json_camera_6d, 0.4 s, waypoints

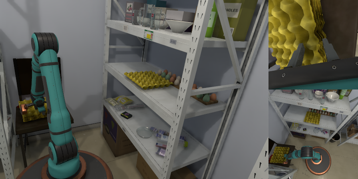R -770 181 1530, -22 55 81, 45 79 -41, 46. Base. Camera 1410, 10 -91 -39
{"arm": {"position": [-0.770, 0.181, 1.530], "rotation": [0.864, -0.274, 0.422, 0.452, 0.791, -0.413], "gripper": 0.046}, "base": [0.000, 0.000, 0.000]}

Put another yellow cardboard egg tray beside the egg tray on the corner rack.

{"arm": {"position": [-0.771, 0.183, 1.532], "rotation": [0.864, -0.275, 0.422, 0.454, 0.789, -0.413], "gripper": 0.043}, "base": [0.000, 0.000, 0.000]}
